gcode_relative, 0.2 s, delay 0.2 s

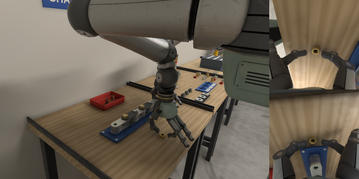R 445 -215 15, -7 0 -100, -100 -1 7, 36, tips 0 -28 129, 23 100 131, 0 26 131, -23 101 131. L 293 44 13, -7 1 -100, 100 0 -7, 36, tips 0 28 129, 23 -102 129, 0 -26 131, -23 -103 129. Base. Camera 54 580 415, 55 -75 -36, -79 -61 6

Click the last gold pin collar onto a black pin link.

T1 G91 G1 X0.0 Y1.9 Z-7.9 A0.0 B-0.3 C0.0 S25.5
T1 M100 (thumb) 0.0 1.5 0.0
T1 M100 (middle) 0.0 -1.7 0.0
T2 G91 G1 X0.6 Y-1.1 Z-7.5 A0.0 B0.0 C0.2 S25.2
T2 M100 (thumb) 0.0 -1.5 0.0
T2 M100 (middle) 0.0 1.6 0.0
